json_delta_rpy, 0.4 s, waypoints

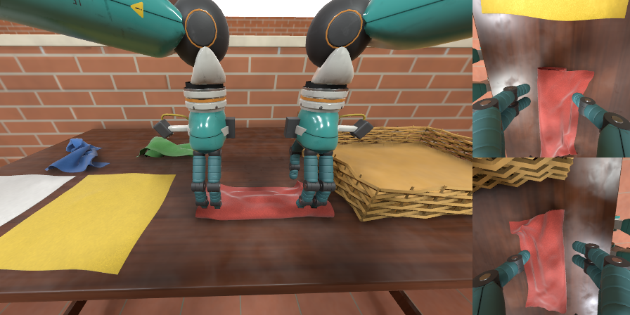R 443 -125 64, 0 0 -100, -100 2 0, 65, tips 0 -42 146, 12 40 147, -12 41 147. L 442 43 64, 0 -1 -100, 100 -3 0, 65, tips 0 41 146, 12 -40 146, -12 -40 147. Base. Head 0 29. Camera 199 0 259, 88 0 -48, 0 -100 0

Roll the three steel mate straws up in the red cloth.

{"right": {"position": {"x": 1.1, "y": 20.3, "z": -27.6}, "rotation": {"roll": 0.0, "pitch": 0.0, "yaw": 0.5}, "thumb": {"thumb_x": 0.0, "thumb_y": 0.1, "thumb_z": 0.0}, "index": {"index_x": 0.0, "index_y": -0.2, "index_z": 0.0}, "middle": {"middle_x": 0.0, "middle_y": -0.2, "middle_z": 0.0}}, "left": {"position": {"x": -2.6, "y": -14.2, "z": -26.4}, "rotation": {"roll": 0.3, "pitch": 0.0, "yaw": 0.3}, "thumb": {"thumb_x": 0.0, "thumb_y": 0.3, "thumb_z": 0.0}, "index": {"index_x": 0.0, "index_y": -0.4, "index_z": 0.0}, "middle": {"middle_x": 0.0, "middle_y": -0.4, "middle_z": 0.0}}}
